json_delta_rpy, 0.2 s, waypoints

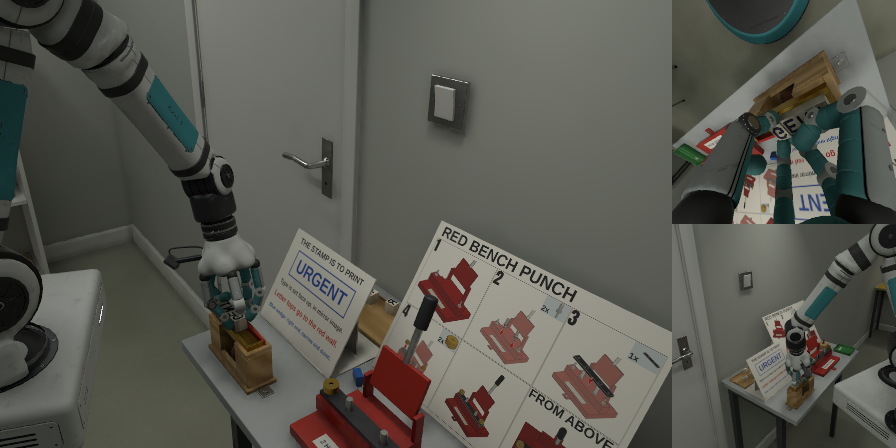R 385 183 110, 14 -23 -96, 94 35 5, 19, tips 0 -24 152, 25 -8 108, 7 12 148, -9 12 148, -26 -9 108. Base. Camera 322 -639 687, 25 86 -44, 96 -27 2

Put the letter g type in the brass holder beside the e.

{"arm": {"position": {"x": 0.0, "y": -0.1, "z": 0.2}, "rotation": {"roll": 0.0, "pitch": 0.5, "yaw": 0.0}, "grip": 0.19, "thumb": {"thumb_x": 0.0, "thumb_y": -8.1, "thumb_z": -2.1}, "index": {"index_x": -0.6, "index_y": -0.4, "index_z": 1.0}, "middle": {"middle_x": 3.0, "middle_y": 4.0, "middle_z": 0.0}, "ring": {"ring_x": -3.0, "ring_y": 4.0, "ring_z": 0.0}, "little": {"little_x": -0.1, "little_y": 0.0, "little_z": 0.6}}, "base": {"forward": 0.2, "left": -0.1, "turn_left": 0.0}}
